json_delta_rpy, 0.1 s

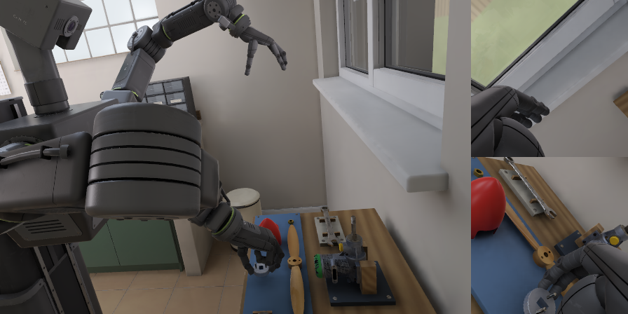R 414 -62 32, 0 0 -100, 98 21 0, 27, tips 12 18 104, 20 58 105, 5 58 105, -8 34 51, -18 33 46. L 480 306 387, 0 0 -100, -100 0 0, 81, tips 13 10 103, 18 -89 104, 3 -90 105, -11 -90 102, -24 -88 86. Base. Camera 450 -599 448, -9 94 -31, 99 5 -15

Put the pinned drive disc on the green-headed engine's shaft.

{"right": {"grip": 0.15, "ring": {"ring_x": 0.1, "ring_y": -0.2, "ring_z": -1.2}, "little": {"little_x": -0.4, "little_y": 0.0, "little_z": -1.1}}}
